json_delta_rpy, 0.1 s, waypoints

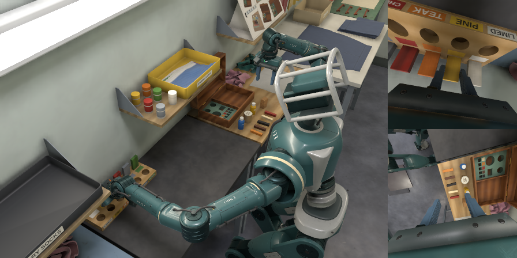R 311 -304 1082, 0 -1 -100, 100 -1 0, 58. L 632 474 871, 70 -1 -71, 1 100 -1, 35. Base. Camera -134 1045 1958, 40 -65 -65, -85 -52 0

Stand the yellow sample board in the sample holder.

{"right": {"position": {"x": 0.2, "y": 0.0, "z": -0.1}}, "left": {"position": {"x": -0.2, "y": -0.1, "z": -0.6}, "grip": 0.41}, "base": {"forward": 0.0, "left": -0.3, "turn_left": 0.0}}
